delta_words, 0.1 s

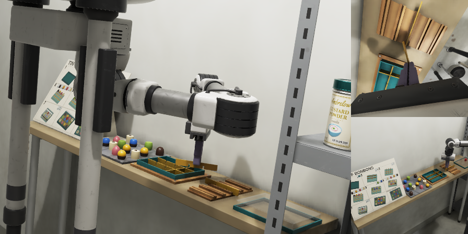R 109 367 1413, 1 100 0, -19 0 -98, 2. Camera 440, 2 17 99, 99 -12 0

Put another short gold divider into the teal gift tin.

R left 22 away 31 ccw 16 close 2
